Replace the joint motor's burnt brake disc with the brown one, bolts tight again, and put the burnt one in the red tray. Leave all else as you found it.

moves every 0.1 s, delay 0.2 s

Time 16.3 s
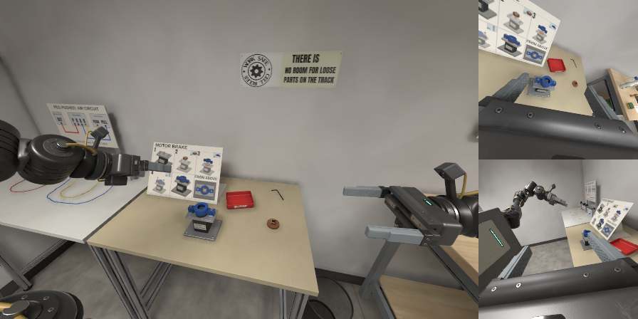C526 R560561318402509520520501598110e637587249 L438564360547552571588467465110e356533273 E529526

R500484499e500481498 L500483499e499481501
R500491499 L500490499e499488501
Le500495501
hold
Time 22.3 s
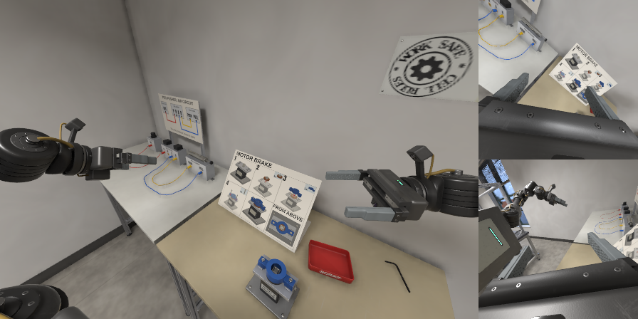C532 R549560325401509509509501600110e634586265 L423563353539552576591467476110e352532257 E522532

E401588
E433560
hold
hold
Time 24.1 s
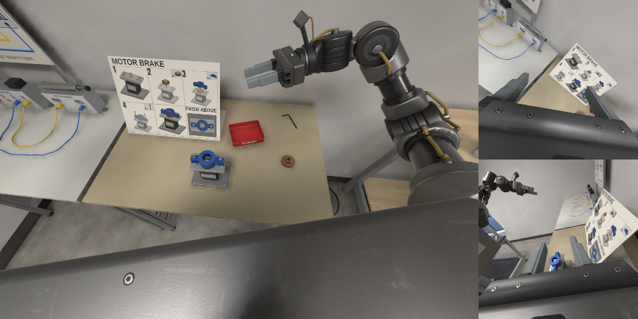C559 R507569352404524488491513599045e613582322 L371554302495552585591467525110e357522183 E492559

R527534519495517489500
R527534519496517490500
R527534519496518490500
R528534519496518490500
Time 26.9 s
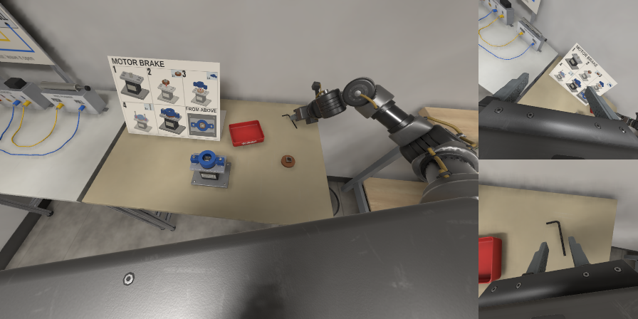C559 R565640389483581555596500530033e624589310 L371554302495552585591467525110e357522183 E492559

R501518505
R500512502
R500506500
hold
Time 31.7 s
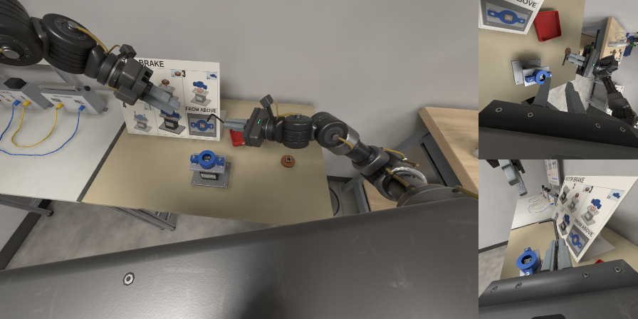C559 R488601343410525535534491594005e606611305 L460581338571571498568431473030e377504287 E492559

R489494491503496502500
R497498497
hold
hold
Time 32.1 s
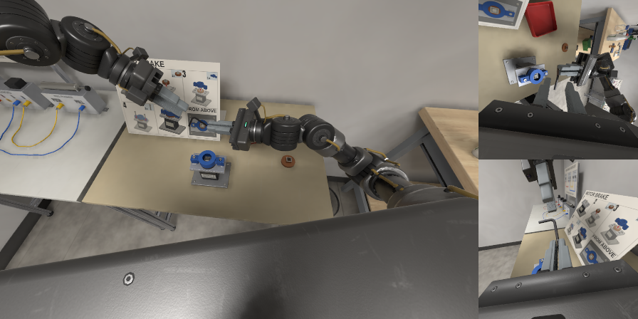C559 R478595336405517526524484596005e599614307 L464582337572569494566430472030e379506290 E492559

hold
L505506499500500500496
L511512499e501513509
L516516498e500521513
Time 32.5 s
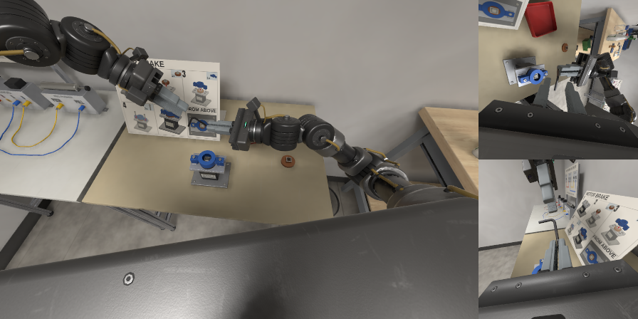C559 R478595336405517526524484596005e599614307 L464582337572569494566430472030e378506290 E492559

L517516499e499525513
L515514498e500521511
L513513498e500520510
L510509498e500515507
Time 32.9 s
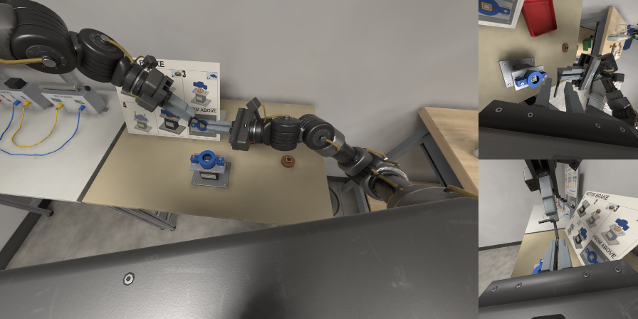C559 R478595336405517526524484596005e599614307 L469587337572570493566430472026e379512294 E492559

L507507498e500511505
L504504498
hold
hold
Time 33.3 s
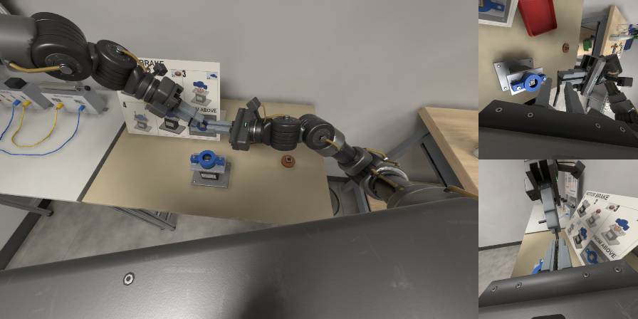C559 R478595336405517526524484596005e599614307 L473591336572569494566430472026e379518297 E492559

L500500500500500500474
hold
hold
hold
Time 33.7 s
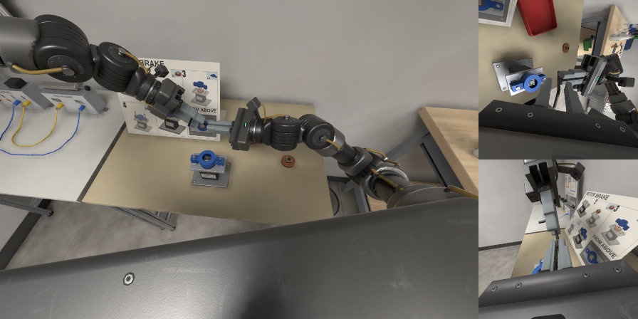C559 R478595336405517526524484596005e599614307 L473592336572569494566430472019e379519298 E492559

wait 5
R500500500500500500517
hold
hold
hold
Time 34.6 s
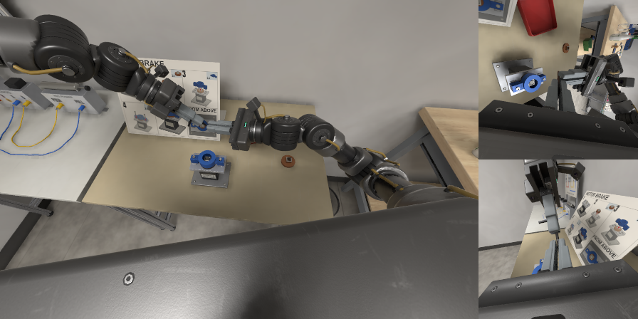C559 R478595336405517526524484596005e599614307 L473592336572569494566430472005e379519298 E492559

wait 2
R502499499
R510498497
R520498494500499499540 L499499499
R528504490498499496540 L492498495502498499500
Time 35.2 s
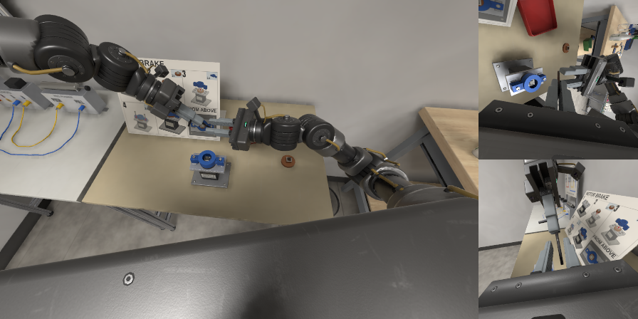C559 R478595336405517526524485596022e599614307 L473592336572570494566430472005e379519298 E492559

R532512487496498491540 L483495490503495499500
R531522484493498486540 L470493483504493498500
R528528483492497483539 L462491479505491498500e464492458
R528532483491497481500 L458490477506490498500e464488450
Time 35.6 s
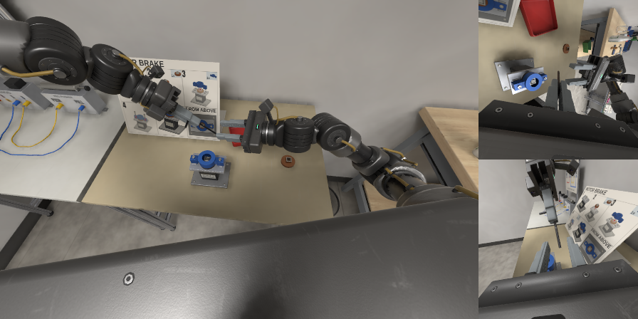C559 R488597332406522525522486597041e609609305 L470591334572569497566430473005e375519294 E492559

R529533483491497480500 L459489477506490498500e465489446
R531533484491497480500 L460489476506491498500e465500443
R531532484492497481500 L461490477506491498500e465510441
R526527486493497483500 L465492481505492498500e470514446
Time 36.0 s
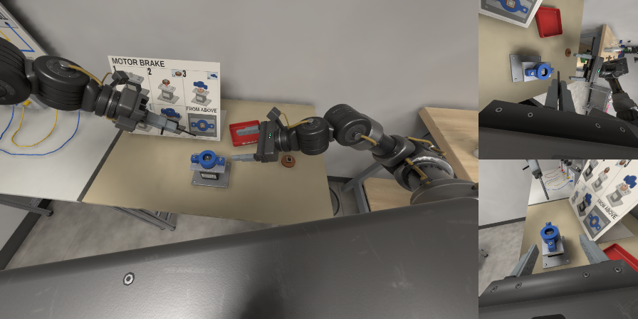C559 R499608326413546518516492598080e618598309 L455587326574567512567430476005e362515276 E492559

R520521489494497486500 L471493485504493498500
R512512494496498492500 L483496491
hold
hold
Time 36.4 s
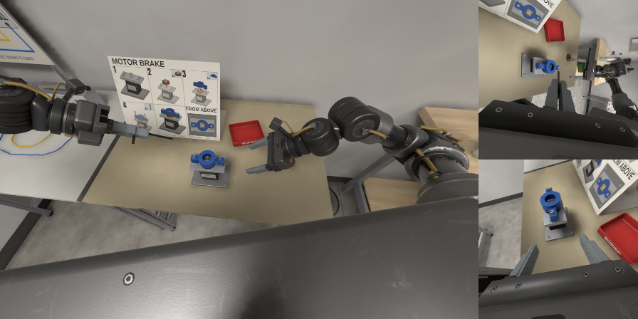C559 R510619321425566509511499599080e620590312 L442584318574563525568429479005e350520255 E492559

hold
hold
hold
R499500499
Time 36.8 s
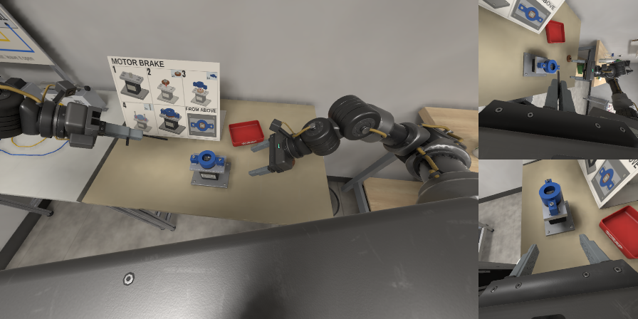C559 R511620320427568508511500599080e620590312 L440583317573563526568430479005e348521252 E492559

R498500499
L500500500
hold
hold
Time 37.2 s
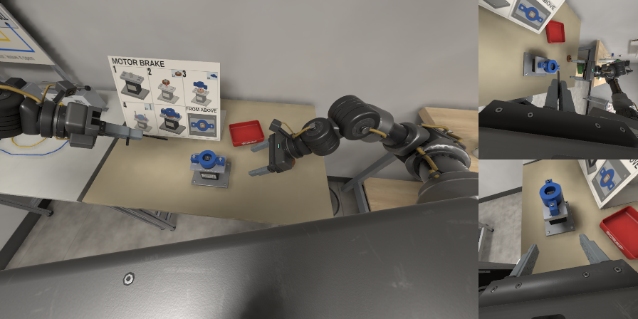C559 R511620320427568508510500599080e620590312 L440583317573563526568430479005e349521253 E492559

R500499499
Le503493501
Le505487501
L498498499500499499500e504487497
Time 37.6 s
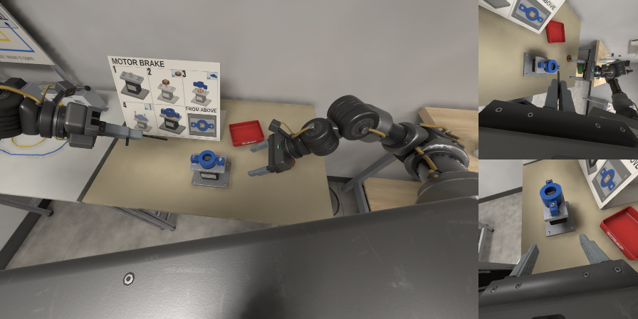C559 R510620320427568508510500599080e620590313 L440583317573563526568430479005e349521253 E492559

L490491493501497497500
L478482487501494494500
R499500499 L466473480502491490500
L459468476502489488500
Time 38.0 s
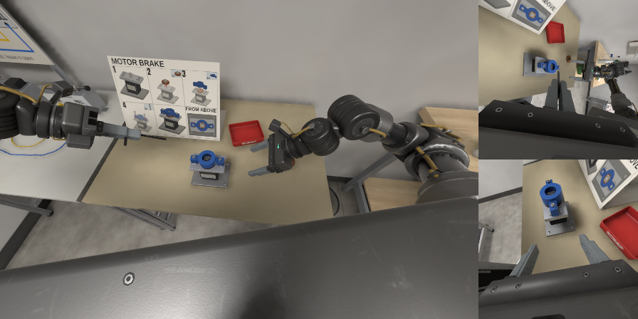C559 R510620320427568508510500599080e619590312 L438582316574562527567429480005e349518250 E492559

L459466475503488486500
L462466478503489486500e499603449
L470470484503491486500e508587470
L478473490503493486500
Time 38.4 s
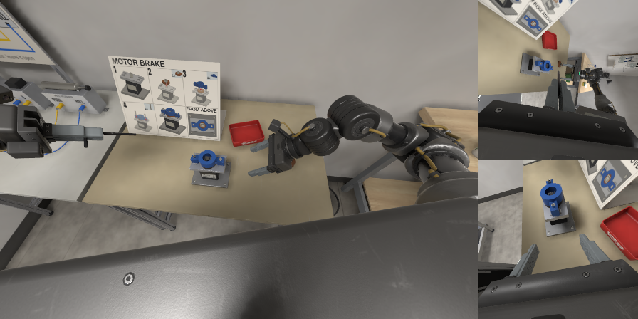C559 R510620320427568508510500599080e620590313 L424571308577549540558420486005e342543223 E492559

L489476497505495485500
L498480502507497485500
L510484509510499484500
L519487515511500483500
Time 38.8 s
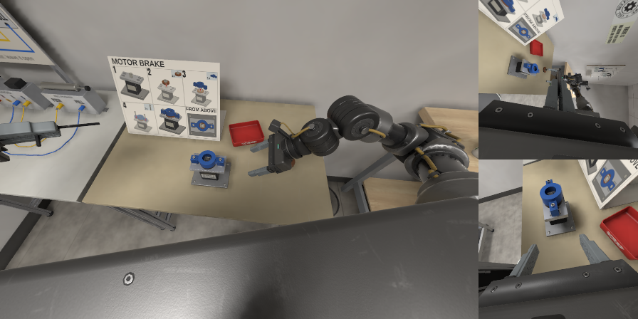C559 R510620320427568508510500599080e620590312 L415560303581531550543411487005e345571214 E492559

L525490519510502484500
L527493519509502487500
L528497518508502491500
L527500515506502495500
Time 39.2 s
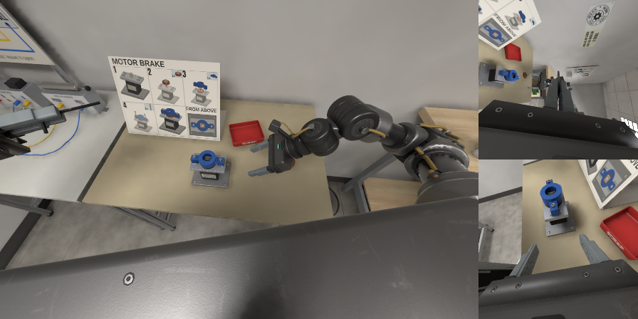C559 R510620320427568508510500599080e620590313 L421555308585507552523406475005e348580216 E492559

L526504513503503500500
L526508511501503504500
L526512509498502509500
L526515507495502513500
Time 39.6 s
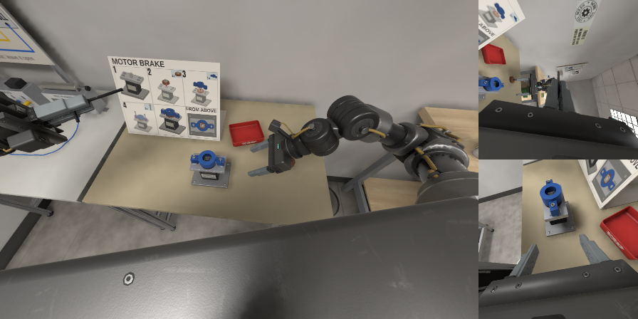C559 R510620320427568508510500599080e620590313 L432555314587496549515407467005e348583226 E492559

L525518505493502516500
L524520503495503520500
L523520503502505525500
L523520503510508529500
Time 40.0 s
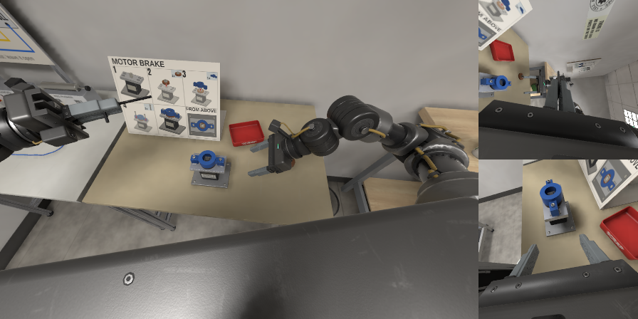C559 R510620320427568508510500599080e620590313 L442560318588511546527408471005e347580239 E492559

L523519503514511530500
L523519502515513531500
L522519502514514530500
L522519502513516530500e523463557
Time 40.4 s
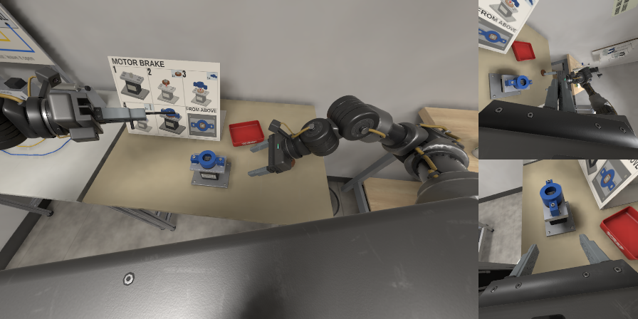C559 R510620320427568508510500599080e620590313 L451568319583538540554426459005e351575260 E492559

L522518503512518529500e522452550
L521518503512520528500e525444546
L521518502510521527500e529446542
L521518501509522527500e536444540
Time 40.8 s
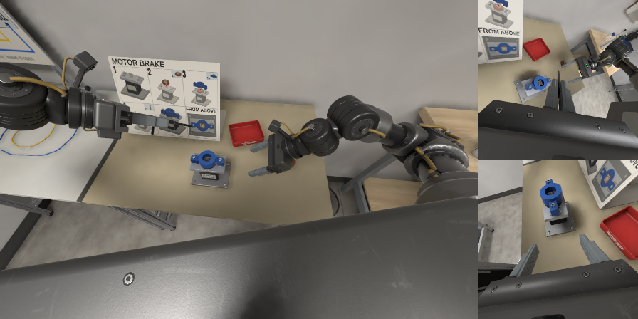C559 R510620320427568508510500599080e620590312 L460575320571562533565460436005e360562283 E492559

L520517501508523526500e540442535
L520517502506525525500e544443531
L520517502504526524500e550445527
L520516501503526524500e556445524
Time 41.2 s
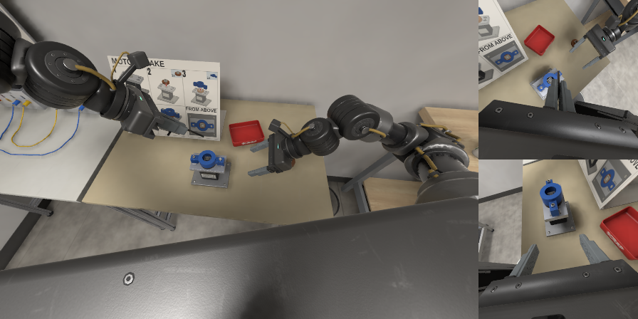C559 R510620320427568508510500599080e620590313 L468582321553581524551491415005e373541298 E492559

L520516502502527523500e560449520
L520516501501528522500e564457517
L520516501499529521500e567465514
L519515502498529520500e567476512
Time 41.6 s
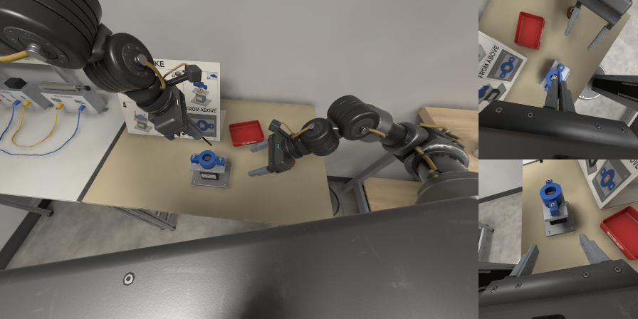C559 R510620320427568508510500599080e620590313 L475589321531594513518507402005e393520308 E492559

L516515502497529517500e560484509
L512516501497528513500e550487504
L507517501498528508500e534491501
L503519500500525504500
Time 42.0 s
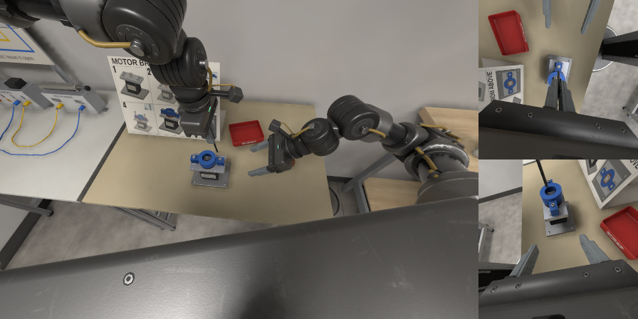C559 R510620320427568508510500599080e619590313 L483595322507600502478504403005e418510313 E492559

L501516499500516501500
L500513499
L500507500
hold
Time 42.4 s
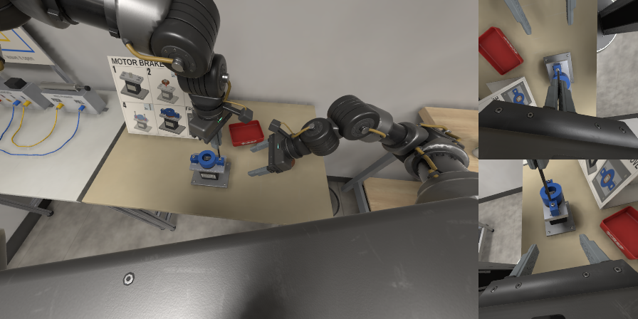C559 R510620320427568508510500599080e619590313 L485602322500600500448500415005e428509314 E492559

hold
hold
L499500500
hold
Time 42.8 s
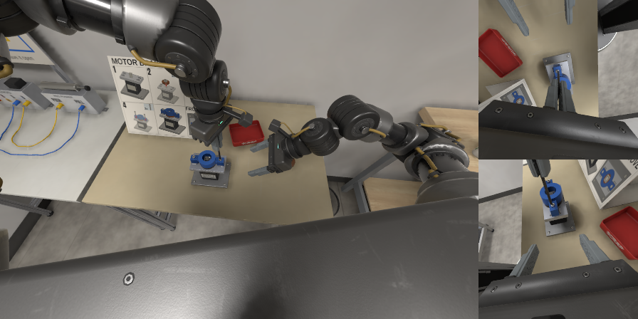C559 R510620320427568508510500599080e620590313 L485604322500600500447500415005e429510314 E492559

hold
hold
hold
hold
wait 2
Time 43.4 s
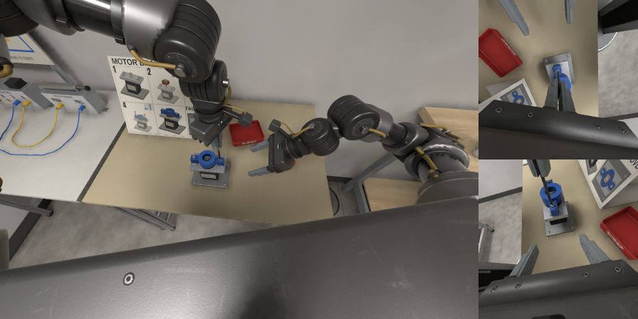C559 R510620320427568508510500599080e620590313 L485604323500600500447500415005e429510314 E492559

L501500502500499500500
L501501503
L500502502500499500500
L499503500
L499503500
L500503500
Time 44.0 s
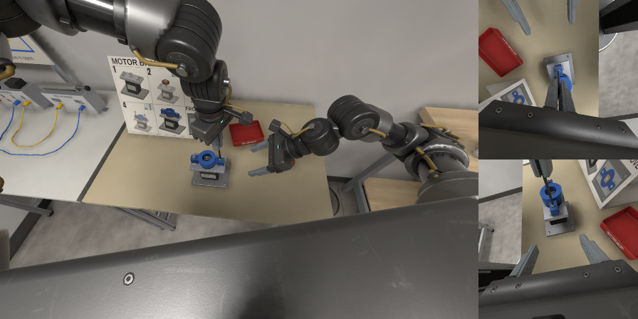C559 R510620320427568508510500599080e620590313 L485604323500600500448500415005e429511315 E492559

L500502500
L500503500500496500500
L500503500500478500500
L500502500500457500500
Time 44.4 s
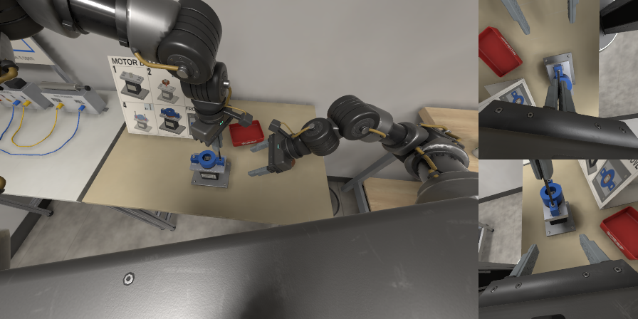C559 R510620320427568508510500599080e620590313 L485605323500600500448500414005e429511315 E492559

L500502500500444500500
L500502500500441500500
L501502500501441500500e499505502
L501501500501440500500e501495498
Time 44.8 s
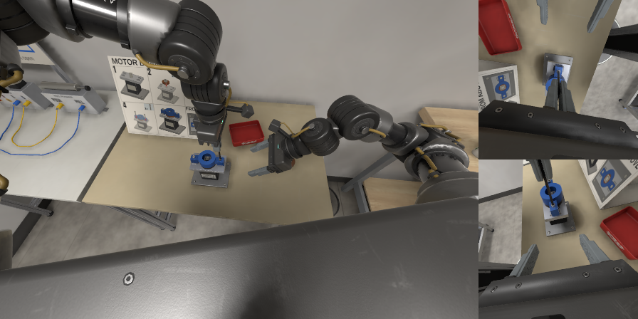C559 R510620320427568508510500599080e620590313 L485605323500600499492499400005e428514316 E492559

L501501500501440500500
L501501500501440500500
L501501500501441500500e499503502
L500501501500440500500e502495499
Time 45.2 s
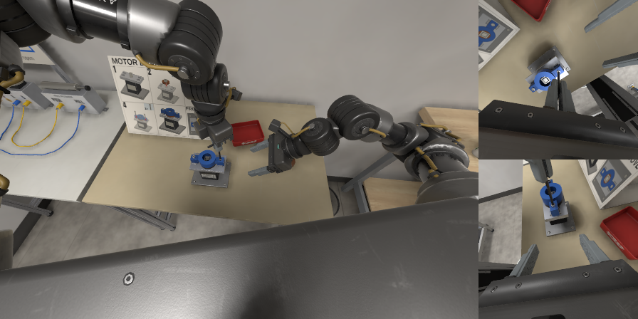C559 R510620320427568508510500599080e620590313 L485605323500600500565500424005e428514316 E492559

L500501501500441500500
L500501501500441500500
L500501501501441500500e500504501
L500501501500441500500e504493497
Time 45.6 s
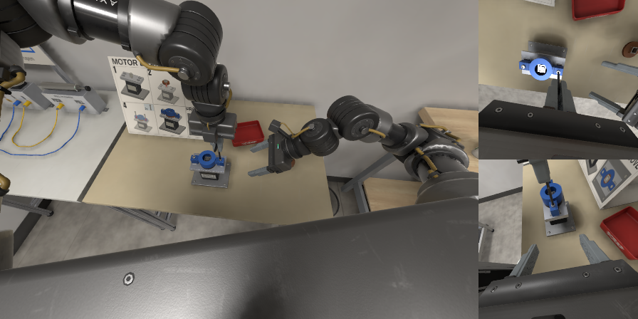C559 R510620320427568508510500599080e620590313 L485606323500600500600500493005e428514316 E492559

L500501501500441501500
L501501500500441501500
L501501501500441501500e500505502
L500501501500441500500e501497499
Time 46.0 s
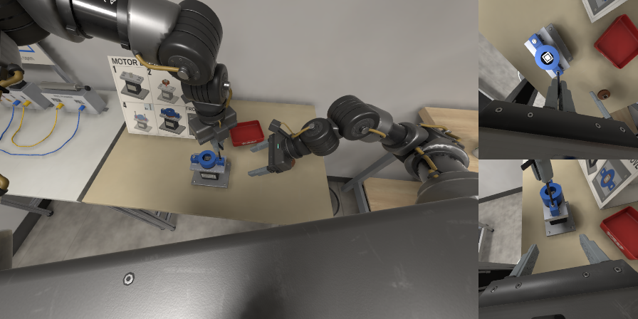C559 R510620320427568508510500599080e620590313 L485606323500600500575500566005e429513316 E492559

L500501501500441499500
L500501500501441500500e499503501
L500501501500441500500e500503501
L500501501500441500500e501496499
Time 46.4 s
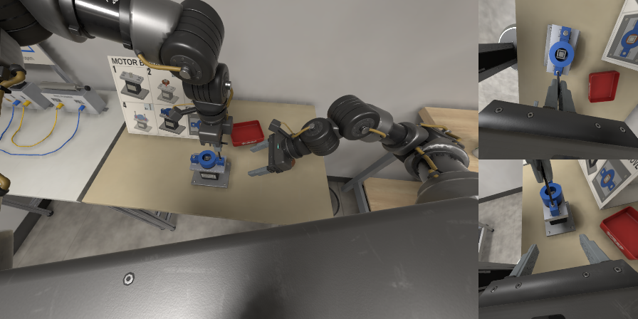C559 R510620320427568508510500599080e620590313 L485606323500600500506500600005e429514316 E492559

L500501501500441500500
L500501501501445500500e499503501
L500501501500463500500
hold
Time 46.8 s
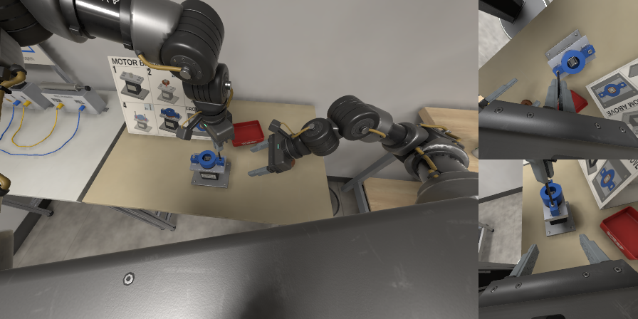C559 R510620320427568508510500599080e620590313 L485606323500600500433500574005e429514316 E492559

L500501501500496500500
hold
hold
L500496500501507499500
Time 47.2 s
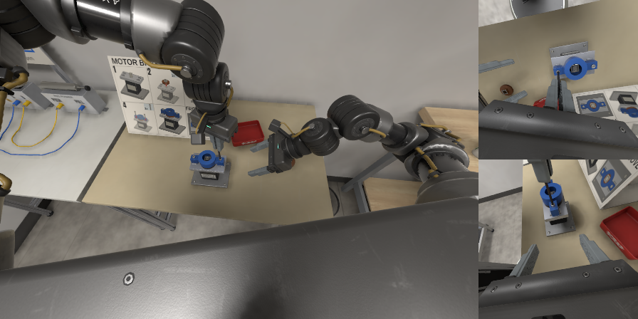C559 R510620320427568508510500599080e620590313 L485605323500600499412500548005e429515316 E492559

L500492500501516499500
L500492500500533500500
L500496499500548500500e503489496
L500499499500557500500e504489496
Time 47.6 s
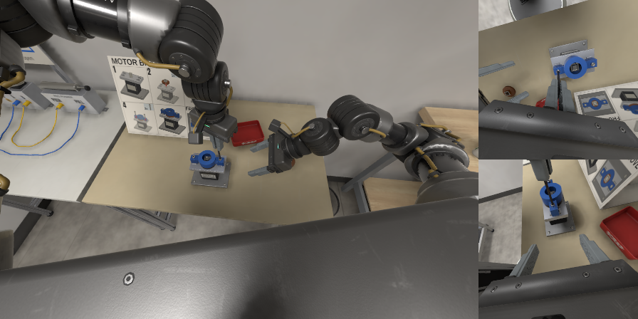C559 R510620320427568508510500599080e620590313 L485604323500600500417500555005e428513316 E492559

L500500499500559500500
L500500500500560500500
L500500500500561500500
L500500499500561500500e504490495
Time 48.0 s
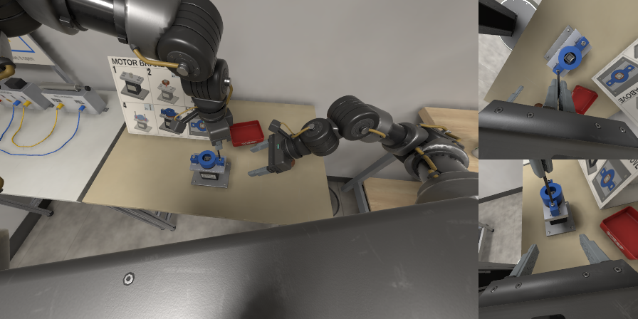C559 R510620320427568508510500599080e620590313 L485604323500600500472500596005e429510314 E492559

L500500499500560500500
L499499499500560500500
L499499499500560500500e502491496
L499500499500560500500
